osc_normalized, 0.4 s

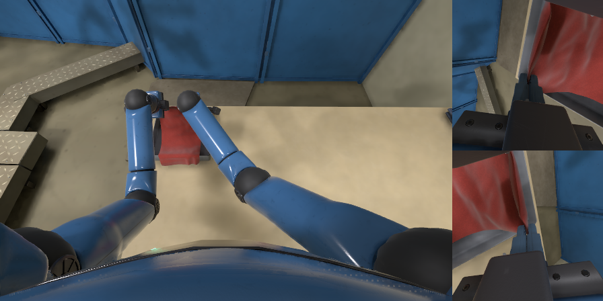R 680 129 976, 61 7 -79, 79 -3 61, 5. L 682 254 977, 60 -8 -79, -80 -2 -61, 4. Base. Head 0 60. Camera 97 0 1635, 50 0 -87, 0 -100 0

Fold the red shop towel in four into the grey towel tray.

[0.204, 0.002, -0.064, 0.000, 0.000, 0.000, 0.88, 0.201, -0.001, -0.066, 0.000, 0.000, 0.000, 0.89, 0.000, 0.000, 0.000, 0.000, 0.000]
